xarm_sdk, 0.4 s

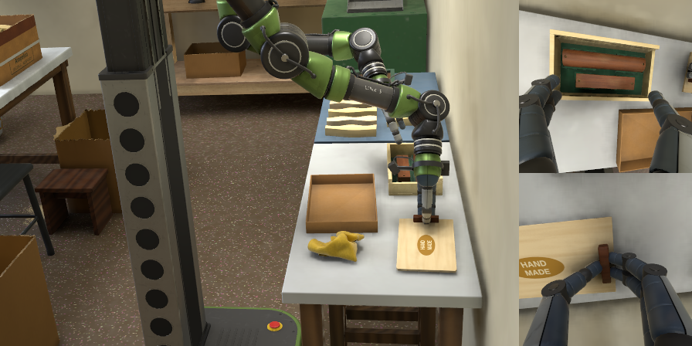R 579 -227 25, 0 0 -100, 5 100 0, 7, tips 0 -13 144, 12 11 146, -12 11 146. L 522 47 116, 36 -14 -92, -1 -99 15, 121, tips 0 70 146, 12 -69 147, -12 -69 147. Base. Camera 477 -1714 826, -16 89 -42, 99 14 -7
right.set_servo_cartesian([579.2, -227.0, 24.5, 179.7, 0.0, 176.9])
right.set_gripper_position(44)
right.move_thumb(0.0, -12.5, 144.0)
right.move_index(11.5, 11.2, 145.9)
right.move_middle(-11.5, 11.2, 145.7)
left.set_servo_cartesian([522.1, 47.2, 116.5, 171.0, -21.0, 2.5])
left.set_gripper_position(817)
left.move_thumb(0.0, 69.6, 145.5)
left.move_index(11.5, -68.6, 146.8)
left.move_middle(-11.5, -68.8, 146.8)
base.move(0.0, 0.0, 0.0)

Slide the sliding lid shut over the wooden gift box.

right.set_servo_cartesian([558.3, -236.0, 91.8, 179.3, 5.4, 175.6])
right.set_gripper_position(0)
right.move_thumb(0.0, 14.2, 129.3)
right.move_index(11.5, -11.2, 134.6)
right.move_middle(-11.5, -9.8, 135.7)
left.set_servo_cartesian([466.0, 44.4, 110.4, 160.3, -27.7, 14.5])
left.set_gripper_position(820)
left.move_thumb(0.0, 69.9, 145.3)
left.move_index(11.5, -68.8, 146.7)
left.move_middle(-11.5, -69.1, 146.1)
base.move(0.0, 0.1, 0.0)
